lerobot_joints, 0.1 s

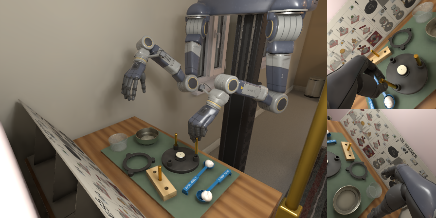R joints -19 30 36 108 10 -102 -40, 501 -198 1075, 5 2 -100, 90 43 6, 96, tips 15 -12 123, 21 106 124, 4 106 125, -13 107 122, -28 104 102. L joints 41 4 -59 108 -1 -73 8, 448 100 950, 0 0 -100, -98 20 0, 0, tips 15 -37 124, 16 -59 125, 7 -45 63, -10 -43 56, -22 -42 51. Torso joints 716. Base. Camera 971 484 1364, -62 -67 -41, -73 68 -2
{"right_j1.pos": -18.9, "right_j2.pos": 30.0, "right_j3.pos": 36.3, "right_j4.pos": 107.6, "right_j5.pos": 9.6, "right_j6.pos": -101.8, "right_j7.pos": -39.5, "right_grip.pos": 100, "right_thumb_x.pos": 15.0, "right_thumb_y.pos": -12.0, "right_thumb_z.pos": 123.1, "right_index_x.pos": 21.1, "right_index_y.pos": 105.7, "right_index_z.pos": 124.2, "right_middle_x.pos": 4.0, "right_middle_y.pos": 106.3, "right_middle_z.pos": 125.3, "right_ring_x.pos": -12.5, "right_ring_y.pos": 106.7, "right_ring_z.pos": 121.6, "right_little_x.pos": -28.1, "right_little_y.pos": 104.4, "right_little_z.pos": 102.2, "left_j1.pos": 40.9, "left_j2.pos": 4.0, "left_j3.pos": -59.0, "left_j4.pos": 107.9, "left_j5.pos": -1.3, "left_j6.pos": -72.9, "left_j7.pos": 7.7, "left_grip.pos": 0, "left_thumb_x.pos": 15.0, "left_thumb_y.pos": -36.9, "left_thumb_z.pos": 124.3, "left_index_x.pos": 15.7, "left_index_y.pos": -58.6, "left_index_z.pos": 125.5, "left_middle_x.pos": 6.7, "left_middle_y.pos": -45.2, "left_middle_z.pos": 62.6, "left_ring_x.pos": -10.4, "left_ring_y.pos": -42.8, "left_ring_z.pos": 55.9, "left_little_x.pos": -22.0, "left_little_y.pos": -41.8, "left_little_z.pos": 51.2, "t1.pos": 715.9, "forward.pos": 0.0, "left.pos": 0.0, "turn_left.pos": 0.0}

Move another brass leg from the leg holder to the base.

{"right_j1.pos": -18.9, "right_j2.pos": 30.0, "right_j3.pos": 36.3, "right_j4.pos": 107.7, "right_j5.pos": 9.7, "right_j6.pos": -101.8, "right_j7.pos": -39.5, "right_grip.pos": 100, "right_thumb_x.pos": 14.9, "right_thumb_y.pos": -12.0, "right_thumb_z.pos": 123.1, "right_index_x.pos": 21.1, "right_index_y.pos": 105.6, "right_index_z.pos": 124.2, "right_middle_x.pos": 3.9, "right_middle_y.pos": 106.3, "right_middle_z.pos": 125.3, "right_ring_x.pos": -12.6, "right_ring_y.pos": 106.7, "right_ring_z.pos": 121.6, "right_little_x.pos": -28.2, "right_little_y.pos": 104.3, "right_little_z.pos": 102.2, "left_j1.pos": 41.8, "left_j2.pos": 1.9, "left_j3.pos": -58.6, "left_j4.pos": 107.6, "left_j5.pos": -2.1, "left_j6.pos": -70.4, "left_j7.pos": 6.0, "left_grip.pos": 0, "left_thumb_x.pos": 16.3, "left_thumb_y.pos": -48.3, "left_thumb_z.pos": 120.5, "left_index_x.pos": 17.8, "left_index_y.pos": -47.5, "left_index_z.pos": 122.0, "left_middle_x.pos": 6.7, "left_middle_y.pos": -45.2, "left_middle_z.pos": 62.5, "left_ring_x.pos": -10.6, "left_ring_y.pos": -43.1, "left_ring_z.pos": 55.7, "left_little_x.pos": -21.6, "left_little_y.pos": -41.8, "left_little_z.pos": 51.1, "t1.pos": 715.9, "forward.pos": 0.1, "left.pos": 0.0, "turn_left.pos": 0.0}
